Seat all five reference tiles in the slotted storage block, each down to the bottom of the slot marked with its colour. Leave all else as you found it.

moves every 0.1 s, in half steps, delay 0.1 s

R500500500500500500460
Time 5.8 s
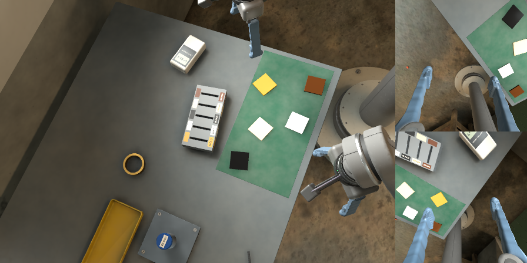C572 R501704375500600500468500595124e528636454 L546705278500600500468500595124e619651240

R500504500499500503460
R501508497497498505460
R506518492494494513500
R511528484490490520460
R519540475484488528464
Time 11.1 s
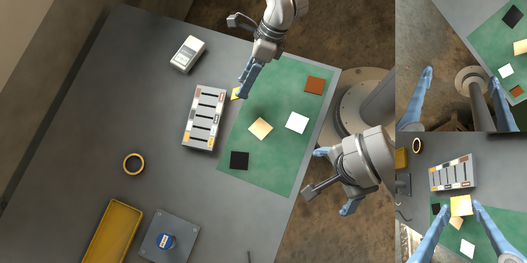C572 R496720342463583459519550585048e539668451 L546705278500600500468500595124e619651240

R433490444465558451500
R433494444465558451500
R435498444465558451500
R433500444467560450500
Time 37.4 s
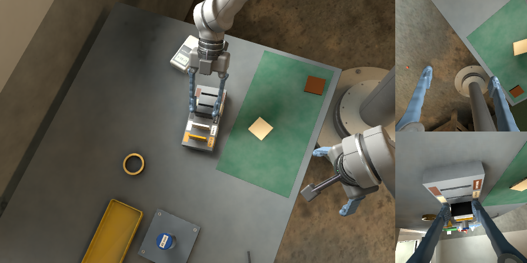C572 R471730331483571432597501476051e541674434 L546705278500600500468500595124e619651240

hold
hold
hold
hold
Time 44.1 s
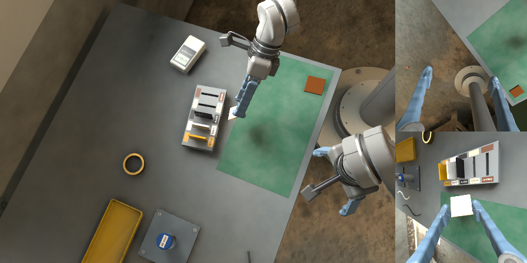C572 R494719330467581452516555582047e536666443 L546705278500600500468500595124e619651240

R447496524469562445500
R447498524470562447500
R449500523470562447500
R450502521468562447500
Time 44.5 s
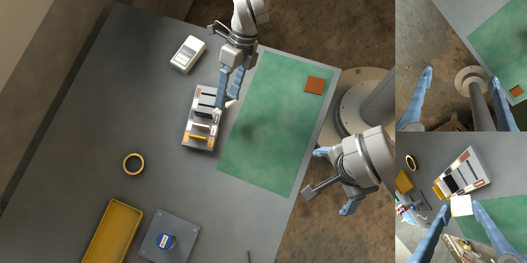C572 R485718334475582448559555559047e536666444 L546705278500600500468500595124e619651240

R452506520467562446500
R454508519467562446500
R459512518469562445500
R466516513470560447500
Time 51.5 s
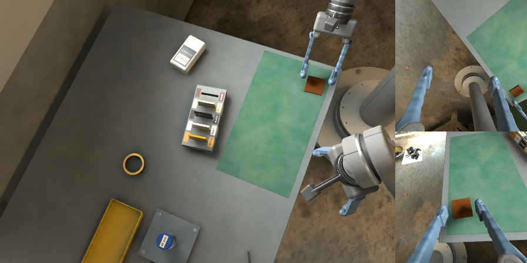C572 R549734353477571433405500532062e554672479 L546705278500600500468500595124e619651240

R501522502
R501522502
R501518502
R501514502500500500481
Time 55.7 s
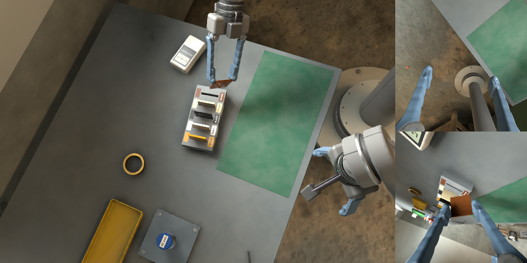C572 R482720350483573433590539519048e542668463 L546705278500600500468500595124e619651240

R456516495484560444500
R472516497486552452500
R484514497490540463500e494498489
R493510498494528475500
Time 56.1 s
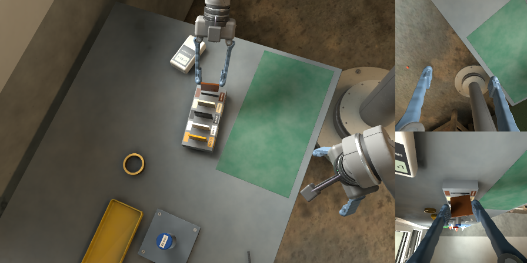C572 R475722350484572432599509486048e540669457 L546705278500600500468500595124e619651240

R497506499495516485500
hold
hold
hold
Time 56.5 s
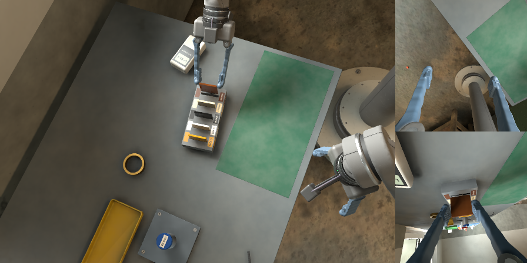C572 R475723349484571432597500476048e540668456 L546705278500600500468500595124e619651240

hold
R499500498
R500504494
R501506489502500499500
R501506489
R500506494
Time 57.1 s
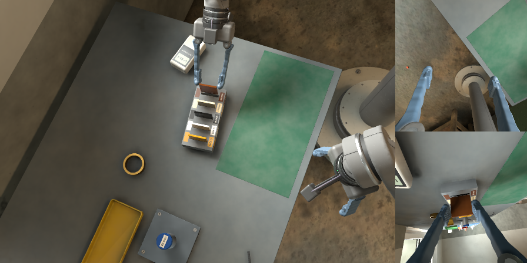C572 R475724349484571432597499476048e540669456 L546705278500600500468500595124e619651240

R499506498
R500508500
hold
R500506500
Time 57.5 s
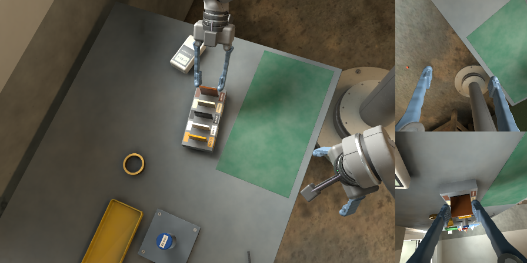C572 R475725348484572432597499476048e540669455 L546705278500600500468500595124e619651240

R500506500
R500506500
R500506500
R500508500
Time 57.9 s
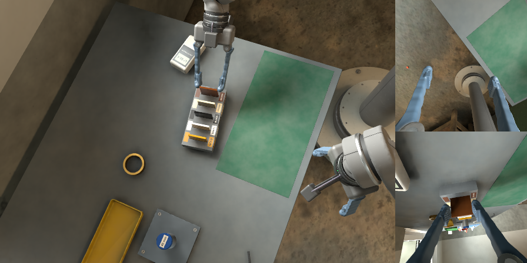C572 R475726348484572432597499476048e540669454 L546705278500600500468500595124e619651240

R500510500
R500512500
R500514500
R500516500
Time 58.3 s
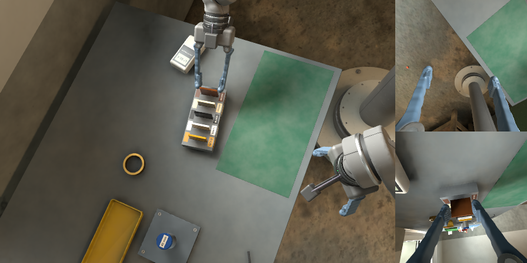C572 R475727348484572432597500476048e540670454 L546705278500600500468500595124e619651240

R500516500
R500514500500500500514
hold
hold
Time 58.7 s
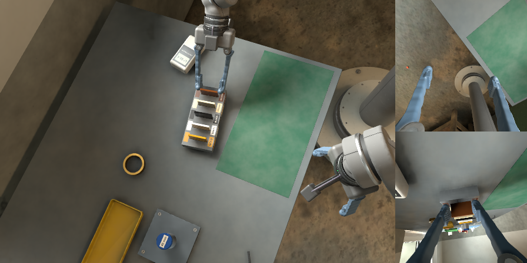C572 R475730348484572432597499476048e541671453 L546705278500600500468500595124e619651240

hold
hold
hold
hold
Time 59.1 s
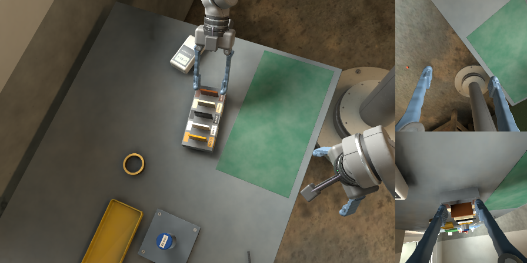C572 R475730348484572432597499476062e541671453 L546705278500600500468500595124e619651240

hold
hold
R500492500
R501480502
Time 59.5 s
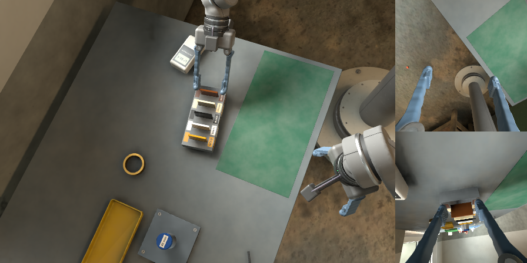C572 R475730348484572432597499476062e541671453 L546705278500600500468500595124e619651240

R503462508
R502448514
R504432520
R505424528
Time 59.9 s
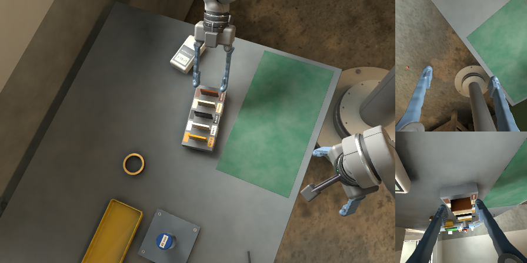C572 R475725349484572432597500476062e540669455 L546705278500600500468500595124e619651240

R509418533
R511418539
R511424539
R508434537
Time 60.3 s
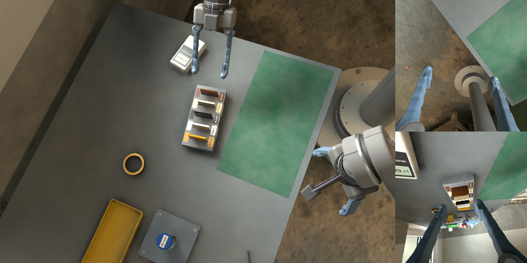C572 R476713354483572432597500476062e539663463 L546705278500600500468500595124e619651240

R508452531
R506468523
hold
R502494506
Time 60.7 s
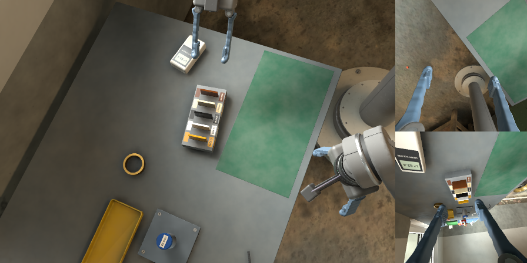C572 R477704359483572432597500476062e540659469 L546705278500600500468500595124e619651240

hold
hold
hold
hold
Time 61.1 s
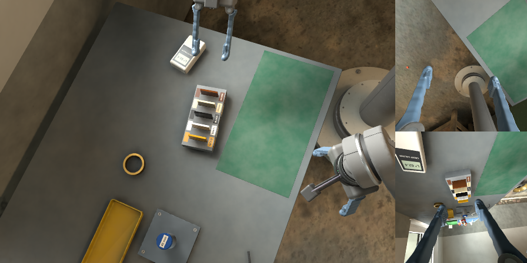C572 R478703360484572432597500476062e540659470 L546705278500600500468500595124e619651240

hold
hold
hold
hold
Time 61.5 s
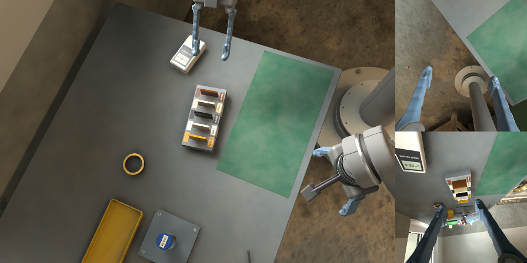C572 R478703360484572432597499476062e540659470 L546705278500600500468500595124e619651240

hold
hold
hold
hold
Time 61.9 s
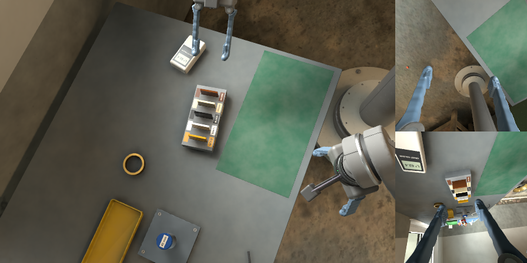C572 R478703360484572432597499476062e540659470 L546705278500600500468500595124e619651240

done
